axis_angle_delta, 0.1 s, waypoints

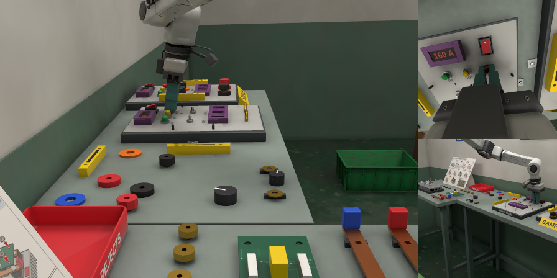R 797 -307 45, 17 -2 -99, -7 -100 0, 12. Base. Camera 734 823 310, -3 -95 -30, -100 3 -3

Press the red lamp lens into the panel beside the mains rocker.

position: 0.0 0.0 -0.2; rotation: 0.01 0.95 -0.32 0.3; gripper: 2.2
base: 0.0 0.0 0.0
